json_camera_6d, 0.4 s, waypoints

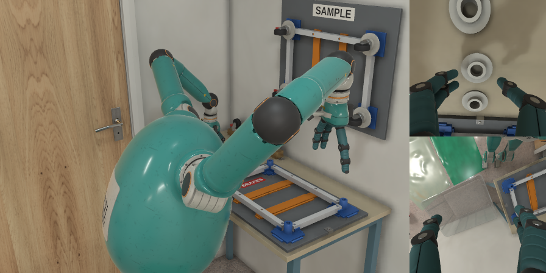R 327 47 1187, 3 93 38, -20 -36 91, 126, tips 0 -75 146, 12 74 147, -12 74 147. L 31 67 2051, 4 93 36, 84 -23 50, 69, tips 0 44 146, 12 -43 147, -12 -42 147. Base. Camera 1691, -3 -93 -38
{"right": {"position": [0.327, 0.047, 1.187], "rotation": [-0.978, 0.105, -0.178, -0.205, -0.365, 0.908], "gripper": 0.126, "thumb": [0.000, -0.075, 0.146], "index": [0.012, 0.074, 0.147], "middle": [-0.012, 0.074, 0.147]}, "left": {"position": [0.031, 0.067, 2.051], "rotation": [-0.543, -0.287, 0.789, 0.839, -0.226, 0.495], "gripper": 0.069, "thumb": [0.000, 0.044, 0.146], "index": [0.012, -0.043, 0.147], "middle": [-0.012, -0.042, 0.147]}, "base": [0.000, 0.000, 0.000]}

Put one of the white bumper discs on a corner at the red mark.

{"right": {"position": [0.327, 0.047, 1.187], "rotation": [-0.978, 0.105, -0.178, -0.205, -0.364, 0.909], "gripper": 0.126, "thumb": [0.000, -0.075, 0.146], "index": [0.012, 0.074, 0.147], "middle": [-0.012, 0.074, 0.147]}, "left": {"position": [0.027, 0.080, 2.060], "rotation": [-0.543, -0.291, 0.788, 0.839, -0.225, 0.495], "gripper": 0.070, "thumb": [0.000, 0.045, 0.146], "index": [0.012, -0.042, 0.147], "middle": [-0.012, -0.042, 0.146]}, "base": [0.000, 0.000, 0.000]}
